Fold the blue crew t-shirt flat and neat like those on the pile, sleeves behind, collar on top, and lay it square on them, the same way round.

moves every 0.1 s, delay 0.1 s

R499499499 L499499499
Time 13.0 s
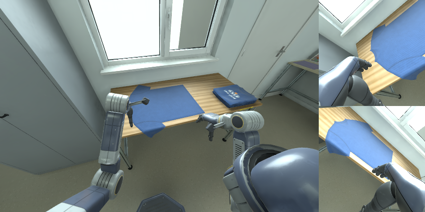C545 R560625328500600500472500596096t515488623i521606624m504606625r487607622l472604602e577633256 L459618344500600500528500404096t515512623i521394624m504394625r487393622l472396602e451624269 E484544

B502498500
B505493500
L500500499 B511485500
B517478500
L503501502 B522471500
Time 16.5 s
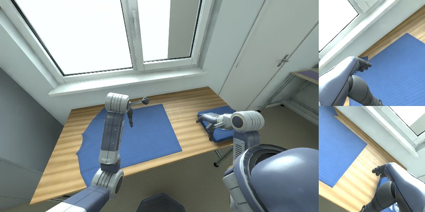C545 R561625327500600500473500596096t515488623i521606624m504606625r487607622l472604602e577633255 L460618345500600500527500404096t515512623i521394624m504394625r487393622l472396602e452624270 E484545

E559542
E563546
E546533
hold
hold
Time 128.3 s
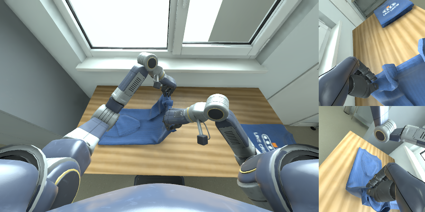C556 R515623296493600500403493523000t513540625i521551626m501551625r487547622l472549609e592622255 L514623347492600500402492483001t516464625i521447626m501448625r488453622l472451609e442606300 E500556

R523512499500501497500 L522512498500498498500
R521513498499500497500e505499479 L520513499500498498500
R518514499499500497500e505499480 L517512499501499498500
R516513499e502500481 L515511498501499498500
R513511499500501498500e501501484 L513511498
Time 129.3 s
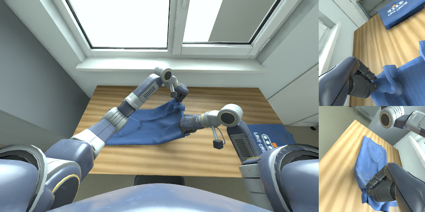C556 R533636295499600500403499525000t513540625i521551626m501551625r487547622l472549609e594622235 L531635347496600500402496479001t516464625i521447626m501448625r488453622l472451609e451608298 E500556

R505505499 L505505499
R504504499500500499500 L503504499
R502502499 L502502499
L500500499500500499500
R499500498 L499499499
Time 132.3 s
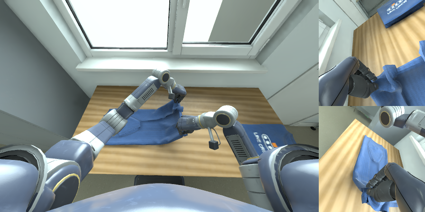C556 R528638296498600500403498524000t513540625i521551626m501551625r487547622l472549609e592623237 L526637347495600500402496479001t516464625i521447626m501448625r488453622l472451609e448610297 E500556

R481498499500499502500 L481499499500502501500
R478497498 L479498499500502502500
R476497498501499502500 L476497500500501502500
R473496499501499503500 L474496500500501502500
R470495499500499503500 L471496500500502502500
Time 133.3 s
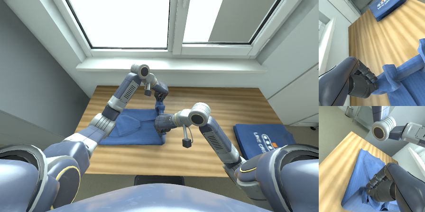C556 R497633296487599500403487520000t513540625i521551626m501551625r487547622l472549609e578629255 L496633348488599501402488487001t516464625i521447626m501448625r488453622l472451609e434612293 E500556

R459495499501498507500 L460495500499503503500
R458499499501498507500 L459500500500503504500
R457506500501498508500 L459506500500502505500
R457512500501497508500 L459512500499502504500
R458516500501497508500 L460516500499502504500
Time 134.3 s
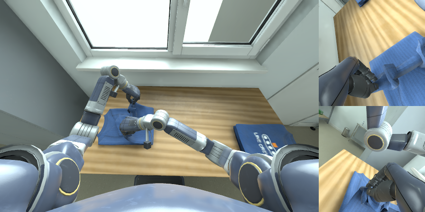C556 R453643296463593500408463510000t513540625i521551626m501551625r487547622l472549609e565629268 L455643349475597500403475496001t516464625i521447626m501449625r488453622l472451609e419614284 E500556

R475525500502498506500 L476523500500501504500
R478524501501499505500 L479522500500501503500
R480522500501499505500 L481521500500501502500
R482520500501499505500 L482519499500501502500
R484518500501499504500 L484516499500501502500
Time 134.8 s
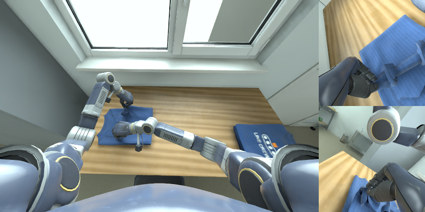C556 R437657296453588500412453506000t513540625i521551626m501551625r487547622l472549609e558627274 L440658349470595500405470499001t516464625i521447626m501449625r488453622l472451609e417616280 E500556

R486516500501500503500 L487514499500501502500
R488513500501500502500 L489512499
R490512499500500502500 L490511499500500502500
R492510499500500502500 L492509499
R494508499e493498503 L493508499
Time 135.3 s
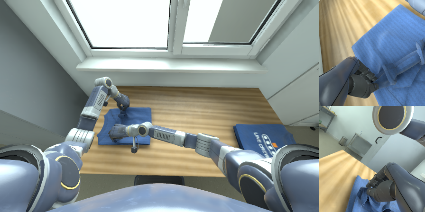C556 R430665297449586500414449505000t513540625i521551626m501551625r487547622l472549609e553626277 L433665349467594500406467500001t516464625i521447626m501449625r488453622l472451609e416616279 E500556

R495506499501500501500e493499502 L494506499
R495506499501500502500e493501498 L496505499501501501500
R496506498 L497505499
R497504498 L497504499
hold
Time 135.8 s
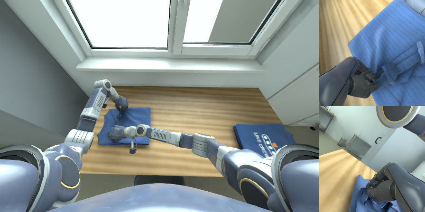C556 R426669297447585501415447504000t513540625i521551626m501551625r487547622l472549609e548626276 L429669349466594501406466501001t516464625i521447626m501449625r488453622l472451609e415617278 E500556

R500500499
hold
hold
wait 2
R502498499
L502499499
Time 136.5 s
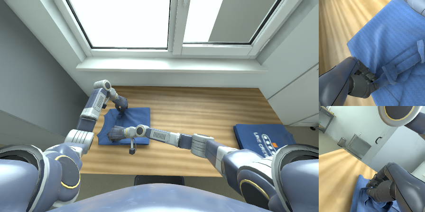C556 R426670297447585501415447504000t513540625i521551626m501551625r487547622l472549609e548626276 L429669349466594501406466501001t516464625i521447626m501449625r488453622l472451609e415617278 E500556

hold
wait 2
Lt504462481
Rt505529486i499485493m503495496r499505500l499505501 Lt502471487i498517493m503506497r499495500l499495501
R501498499t503504497i500504499m502510500r499514501l498514502 Lt500494497i500497499m502491500r499486501l498487501
R501497499500500499500t502482500i500521500m501519500r499524502l500525501 L501498499t499516500i502481499m501481500r499476502l500475500
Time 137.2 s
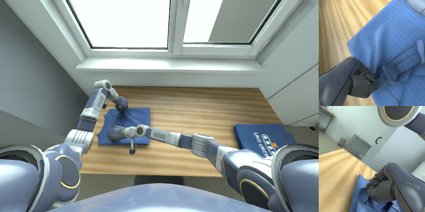C556 R426670297447585501415447504000t514541624i525550626m502553625r487550622l471552610e548626276 L429669349466594501406466501001t515464625i518447626m503448626r487450622l471448610e416617278 E500556

R500497499t501475500i496524500m501521500r500524500l501519500 Lt500521500i503479500m501477500r500475500l500478499
R500497499500500499500t501476501i497520499r501514499l502514498 L500497499t499522500i502481499m501483500r501485499l502485499
R501497498500500498500t500489500i498509499r501507498l501507498 L500497499t500509500i500491500m501492500r501493498l502493499
R501495500500500498500t500497500i500502500l501505499 L500497499t500501500i500497500m500499500
R500495500 L501497499
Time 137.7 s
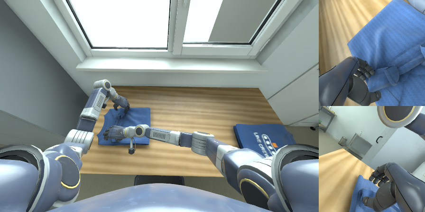C556 R426669296449586500414449504044t515517624i521576625m504576625r487575622l472576609e549624279 L429669349466594501406466501046t515484624i521424626m504423626r487424622l472423610e415617278 E500556

R500496499500500498500t500501500 L501496499i500501500
R500496498 L500496499
R500496499500500499500
L501498499
R501498498500500499500 L501498499
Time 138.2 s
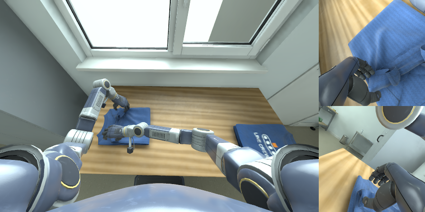C556 R426667297452588500412452504043t515518624i521576625m504576625r487577622l473579609e548622282 L429667349466594501406466501044t515483625i521424626m504424626r488423621l473421609e415617278 E500556

hold
R501498499
hold
hold
hold
R503498500 L502498498
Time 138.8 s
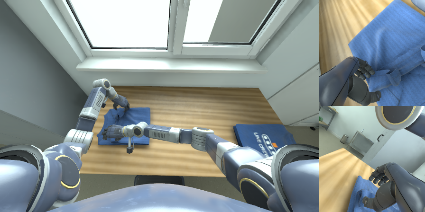C556 R426666297453588500412453504043t515518624i521576625m504576625r487577622l473579609e548622283 L429667349466594501406466501044t515483625i521424626m504424626r488423621l473421609e415617278 E500556

R505498500 L504498498
R508498501500500501500 L507498497499500501500
R511498502500500502500 L509498496
R514498503500500503500 L510499495500500502500
R515498503501500503500 L511499494501500503500
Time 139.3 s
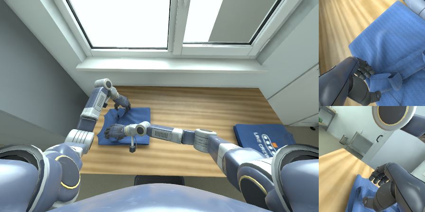C557 R430666298451587500413451504043t515518624i521576625m504576625r487577622l473579609e551623281 L432667348465594500406465501044t515483625i521424626m504424626r488423621l473421609e416617278 E500556

R514500503500500503500 L510501494500500503500
R512504504500500503500 L507504495500500502500
R509507504 L505507496500500502500
R506509502500500502500 L503507497500500502500
R504507501 L502506498
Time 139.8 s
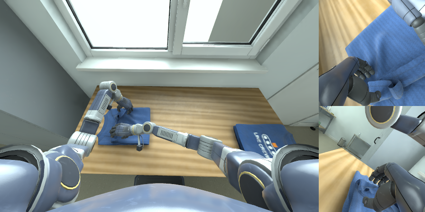C556 R436668301446584501416446504043t515518624i521576625m504576625r487577622l473579609e556628273 L435669346460592500408460501044t515483625i521424626m504424626r488423621l473421609e418619276 E500556

R502505500 L501504498
R500502500 L500501498
R498500499 L498500499
R497499499e498497506 L497499499
R496499499 L495499499
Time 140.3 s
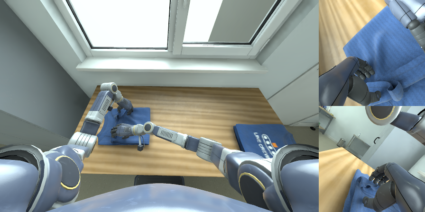C556 R435670301446584500416446504043t515518624i521576625m504576625r487577622l473579609e555628273 L435671346460592500408460501044t515483625i521424626m504424626r488423621l473421609e418620275 E500556

R495499499 L494499499
R493499499 L493499499
R491499499 L492499499
R490499500 L490499499
R488499499 L488499499
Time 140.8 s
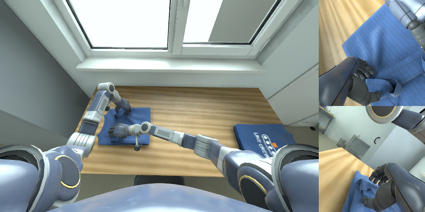C556 R431670301446584500416446504043t515518624i521576625m504576625r487577622l473579609e552627275 L431671346460592500408460501044t515483625i521424626m504424626r488423621l473421609e417619275 E500556

R486499499 L486500499
R484499499 L484500499e492496500
R483500499 L483499499
R481500499 L481499499
R480500499 L480500499
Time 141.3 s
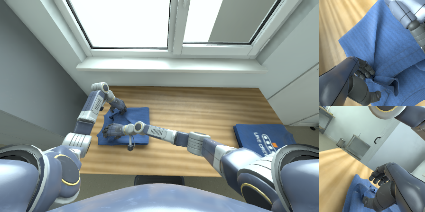C556 R420670301446584500416446504043t515518624i521576625m504576625r487577622l473579609e541624278 L420671346460592500408460501044t515483625i521424626m504424626r488423621l473421609e413618274 E500556

R478501499 L478501500
R477501499 L478501500
R478500499 L479500499500500501500
R480500499 L480500499
R484500499 L484500499
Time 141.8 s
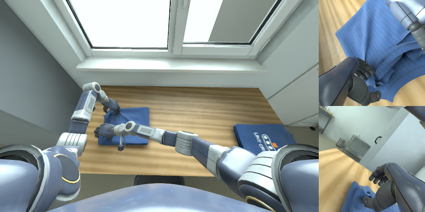C556 R408671301446584500416446504043t515518624i521576625m504576625r487577622l473579609e527620277 L408672346460591500409460501044t515483625i521424626m504424626r488423621l473421609e410615274 E500556

R487499499 L487499499i500500499
R490496499 L490495499
R493492499 L493492499
R495490499 L495489499
R496487499e499494508 L496488499
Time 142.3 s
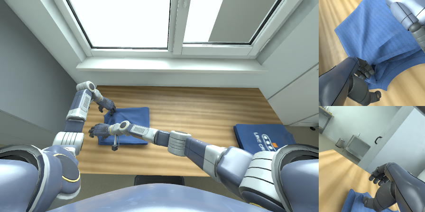C556 R402669301446584500416446504043t515518624i521576626m504576625r487577622l473579609e522618277 L403669346459591500409459501044t515483625i521424625m504424626r488423621l473421609e408614275 E500556

R498488499e500494509 L497488499
R499489499 L499489499
R499490499 L499491499
R500492499 L499492499
R501493500 L500493499
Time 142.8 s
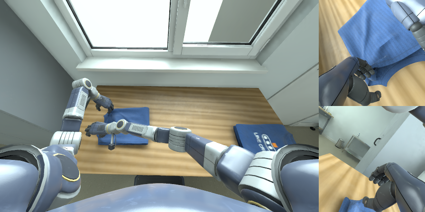C556 R400664301446584500416446504043t515518624i521576625m504576625r487577622l473579609e522615281 L401664346459591500409459501044t515483625i521424625m504424626r488423621l473421609e407612275 E500556

R501494499 L500495499
L501497499
L501498499
R501499499
hold
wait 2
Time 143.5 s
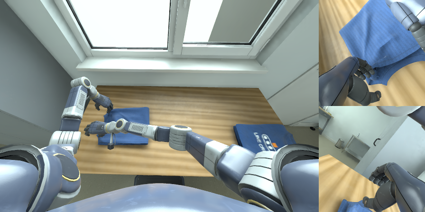C556 R400662301446584500416446504043t515518624i521576626m504576625r487577622l473579609e522615282 L401663346459591500409459501044t515483625i521424625m504424626r488423621l473421609e406612275 E500556

R504498499t500496500i500504500m500504500r500504500l500504500 L504498499t500504500i500496501m500496500r500496500l500496500
R508496499 L508497499500500499500
R512495499500500499500 L511496499i500497500
R514495498500499498500 L513495499500500499500
R517494498500500497500 L517494499500500498500
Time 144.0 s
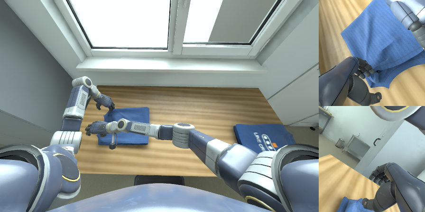C556 R404661301447585500416447504051t515514624i521580625m504580625r487580621l473583609e526615284 L404662346460592500408460501051t515486625i521420625m504420626r488419621l473418609e407612275 E500556

R520493498500500497500e519483528 L520493500500500497500
R522492498500500497500e518476531 L522493500500500497500
R524493497500500496500e516469532 L524493499500500497500
R525495494499499496500e517480520 L524494499500500497500
R524496495499499496500e522507500 L522495499
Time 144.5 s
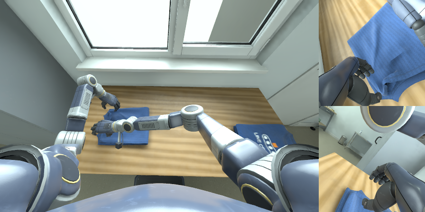C557 R417658300452588500412452504051t515514624i521580625m504580625r487580621l473583609e538602301 L417658346466594500406466501052t515486625i521420625m504420626r488419621l473418609e410614276 E500556

R521496496500500496500e523517492 L520495499500500498500
R521496497500501496500 L519495499500500497500
R525495497500500496500 L525495499500500497500
R536495496500500494500 L536495500500500496500e507502503
R545496495500500493500 L544496500500500495500
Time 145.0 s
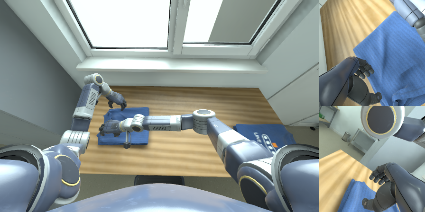C556 R429656299459591500409459504051t515514624i521580625m504580625r487580621l473583609e549609298 L429656346470596500404470501052t515486625i521420625m504420626r488419621l473418609e413616277 E500556

R549498495500499492500 L548497500500500494500
R551499494500499492500e539496497 L550498500501500494500
R551502494500499492500e539493496 L550501500500500494500
R549504494500499492500e537491495 L547503500500500494500
R545505494500499492500 L543504500500500495500
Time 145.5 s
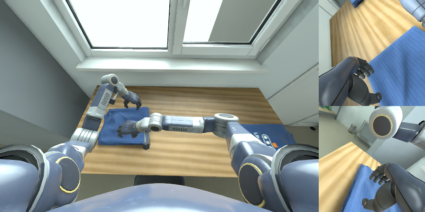C556 R456656297472596501404472504051t515514624i521580625m504580625r487580621l473583609e571610293 L455656347481598500402481501052t515486625i521420625m504420626r488419621l473418609e420618280 E500556

R539507495500498493500 L538505499500500496500
R532507496500498493500 L531506499501500496500
R525508497500499494500 L523508499501499496500
R518511497500500495500 L517510499500500497500
R513513498500500496500 L512512499500500497500
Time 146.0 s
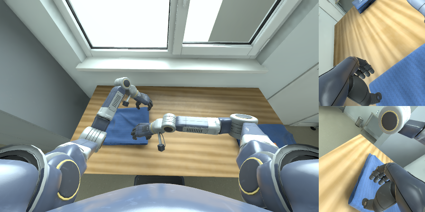C556 R474660295483598501402483502051t515514624i521580625m504580625r487580621l473583609e585606290 L473660347488599500401488501052t515486625i521420625m504420626r488419621l473418609e426620281 E500556

R509512499500500497500 L509512499
R506511499 L507511499
R505510499500500499500 L505509499500500499500
R504506499500500499500 L503506499
hold
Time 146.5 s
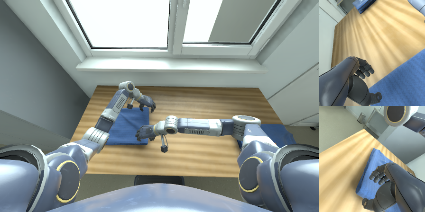C557 R479666295487599500401487502051t515514624i521580625m504580625r487580621l473583609e588606288 L478666347491600500400491500052t515486625i521420625m504420626r488419621l473418609e429621280 E500556

hold
R500500499
hold
hold
hold
R499500499
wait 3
R500501499 L501501499
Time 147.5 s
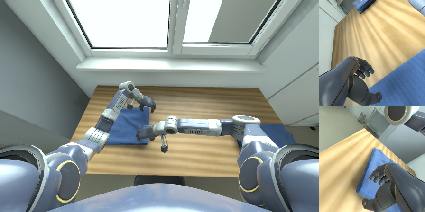C556 R479667295487599500401487502051t515514624i521580625m504580625r487580621l473583609e587606288 L478666347491600500400491500052t515486625i521420625m504420626r488419621l473418609e429621280 E500556

R500504499 L501503499
R500507500 L500507500
R500509500 L500510501
R500512500 L500512501
R501514501 L500513501
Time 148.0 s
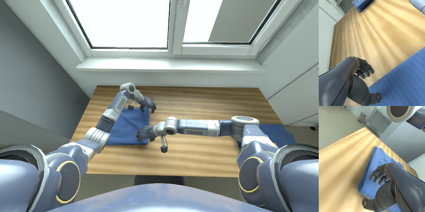C556 R479670296487599500401487502051t515514624i521580625m504580625r487580621l473583609e587607288 L478670348491600500400491501052t515486625i521420625m504420626r488419621l473418609e430621280 E500556

R501513501 L500512501
R501510500 L500510500
R500507500 L500507500
R500504500 L500504500
R500502499
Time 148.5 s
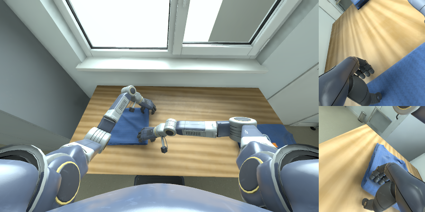C556 R479676296487599500401487502051t515514624i521580625m504580625r487580621l473583609e586608288 L478676349491600500400491501052t515486625i521420625m504420626r488419621l473418609e431621281 E500556

hold
Rm500501500
Ri499501500 L500500499
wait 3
L499500499
hold
hold
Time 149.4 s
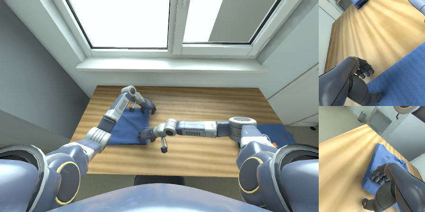C556 R479677296487599500401487502052t515513624i521580625m504581625r487580621l473583609e585608288 L478676349491600500400491500052t515486624i521420625m504420626r488419621l473418609e431621281 E500556

Ri501500500 Lt500501499
hold
L500500499
R500501499
L500501499
R500501499 Lt500501501
R500501499
R499502499 L500501499
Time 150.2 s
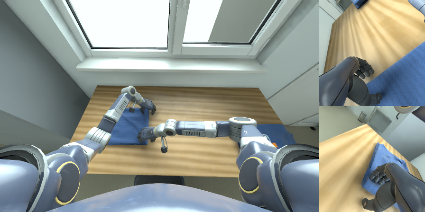C556 R479677297487599500401487502052t515513624i521580625m504581625r487580621l473583609e585608288 L478677349491600500400491500052t515487624i521420625m504420626r488419621l473418609e431621281 E500556

Ri499500500
R500501499m501500500 L500501499
L499502499
Lt499500500
hold
R500502499
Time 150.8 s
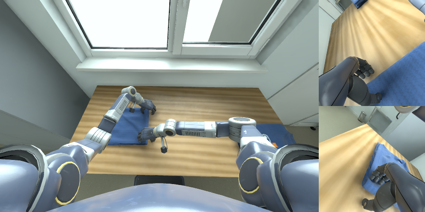C556 R479677297487599500401487502052t515513624i521580625m505580625r487580621l473583609e585608288 L478677349491600500400491500052t515487624i521420625m504420626r488419621l473418609e431621281 E500556

hold
Rm499500500
hold
Ri501500500 Lt500500501
hold
hold
Lt500500499
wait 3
Ri499500500 L500501499
